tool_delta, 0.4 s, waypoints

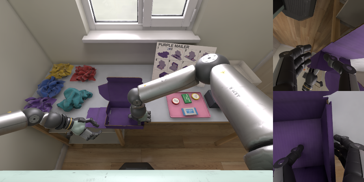R 24 697 324, 7 96 26, 100 -6 -3, 81, tips 0 -51 145, 23 49 147, 0 48 147, -23 49 147. L -232 678 242, 68 73 8, -26 14 95, 32, tips 0 23 142, 23 -27 145, 0 -27 145, -23 -27 145. Base. Head 0 52. Camera 1480, 0 79 61, 100 0 0

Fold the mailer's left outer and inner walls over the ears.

R498501507496500500501t500500501i500500500m500500500r500500500 L546492472472486512518t500512503i500494502m500495502r500495502 B500500500 E499499
